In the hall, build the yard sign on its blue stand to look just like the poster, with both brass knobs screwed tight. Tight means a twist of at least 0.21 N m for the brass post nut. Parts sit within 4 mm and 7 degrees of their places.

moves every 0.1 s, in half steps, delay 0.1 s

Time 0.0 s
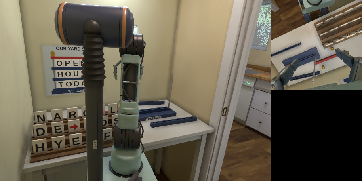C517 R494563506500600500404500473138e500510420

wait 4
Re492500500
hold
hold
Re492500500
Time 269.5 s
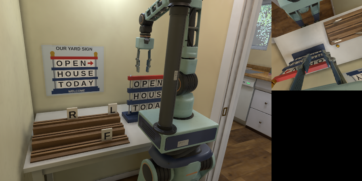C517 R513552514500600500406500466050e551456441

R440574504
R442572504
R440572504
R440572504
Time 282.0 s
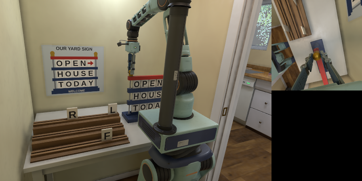C517 R497555532500600500470500595030e539461458

R500500500502602500500
R500500500502604500500
R500500500502602500500
R500502500502596500512
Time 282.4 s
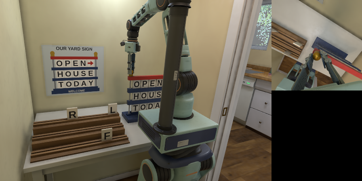C517 R497555532500600500555500584030e537461457

R500502500502560500500
hold
R500498500500502500500
hold
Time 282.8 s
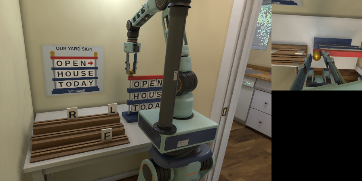C517 R497555532500600500575500566042e536461457

hold
hold
R500500500500456500500
R500500500500412500500
R500500500500398500500
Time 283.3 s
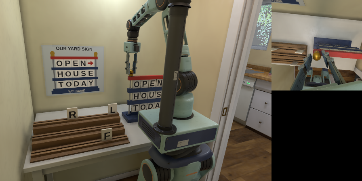C517 R497555532499600500566500576042e537461457

R500500500500398500500
R500500500500396500500
R500500500500398500500
R500500500498396500500
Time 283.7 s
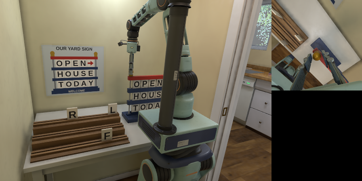C517 R497555532499600500493500600042e538461458

R500500500498396500500
R500502500500396500500
R500500500500398500500
R500500500500398500500
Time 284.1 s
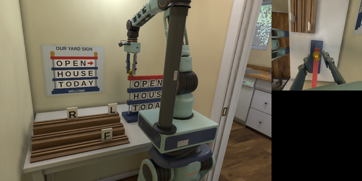C517 R497555532499600500424500566042e539461459

R500500500498396500500
R500500500498398500500
R500500500500398500500
R500500500500396500500
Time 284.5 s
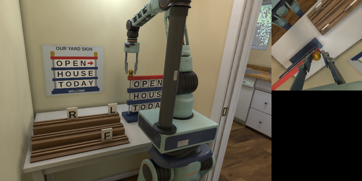C517 R497555532500600499400500493042e541461460

R502500500500396500500
R500500500500396500500
R500500500500398500500
R500500500500398500500
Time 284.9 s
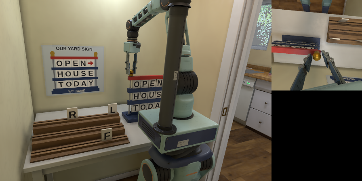C517 R497555532500600500442500418042e542461461

R500500500498398500500
R500500500498398500500
R500500500500396500500
R500500500500396500500
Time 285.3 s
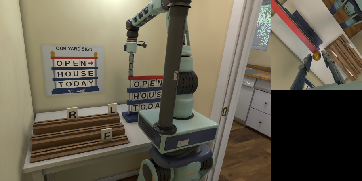C517 R497555532500600500507500400042e544461462

R500500500500396500500
R500500500500398500500
R500500500500398500500
R500500500500398500500
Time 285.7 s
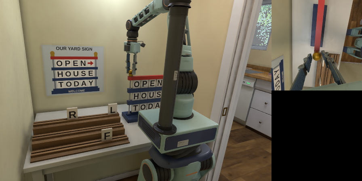C517 R497555532500600500576500435042e545461462

R500502500500400500500
R500500500500398500500
R500500500498404500500
R500500500498442500500
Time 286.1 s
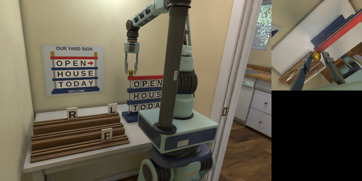C517 R497555532500600501600500508042e547461463

R500500500500480500500
hold
R500500500500500500460
R500500500500500500460
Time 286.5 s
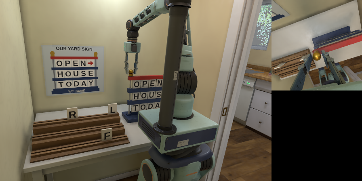C517 R497555532500600500594500534042e548461464

R500500500500502500460
hold
R500500500500500500500
hold
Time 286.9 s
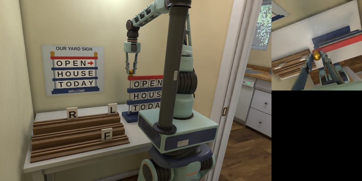C517 R497555532500600500594500533030e548461464

hold
R500500500500544500500
R500500500500588500500
R500500500500602500500
R500500500502602500500
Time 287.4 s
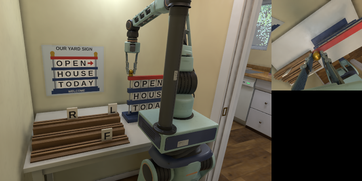C517 R497555532500600500600500501030e547461463

R500500500502602500500
R500500500500600500500
R500500500500604500500
R500500500500604500500
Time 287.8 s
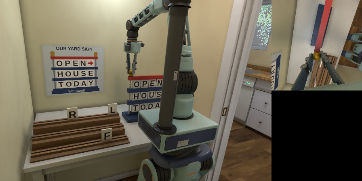C517 R497555532500600500565500424030e544461462

R500500500500602500500
R500500500500602500500
R500500500500602500500
R500500500502602500500
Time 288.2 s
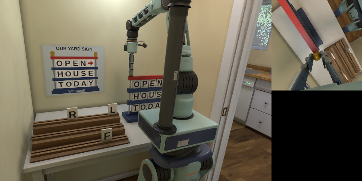C517 R497555532500600500501500400030e543461462

R500500500502604500500
R500500500500602500500
R500500500500602498500
R500500498500604498500
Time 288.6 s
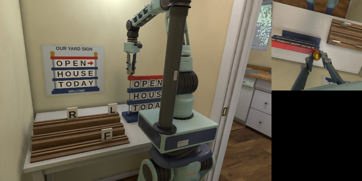C517 R497555532500600499430499428030e542461461

R500500498502604500500
R500500498502600498500
R500500500500602498500
R500500500500604500500
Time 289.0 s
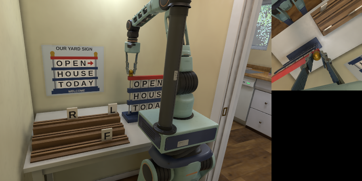C517 R497556532500600500400500509030e540461460

R500500498500602500500
R500500498500604500500
R500500498500604500500
R500500500500602500500
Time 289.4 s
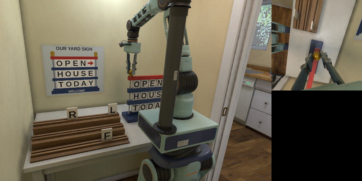C517 R497556532499600500436500577030e539461459

R500500500500604500500
R500500500502602498500
R500500500502604498500
R500500500502604500500
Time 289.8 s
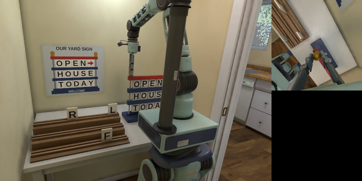C517 R497556532500600500509500600030e537461458

R500500500502600500500
R500500500502596500512
R500500500502558500500
R500500500500520500500
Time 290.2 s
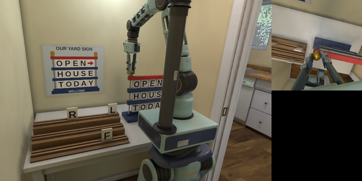C517 R497556532499600500573500569034e536461457

hold
hold
hold
R500500500500456500500
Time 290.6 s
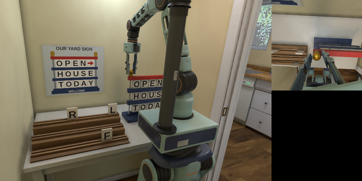C517 R497556532499600500575501566042e536461457

R500500500500412500500
R500500500500398500500
R500500500500398500500
R500500500500398500500
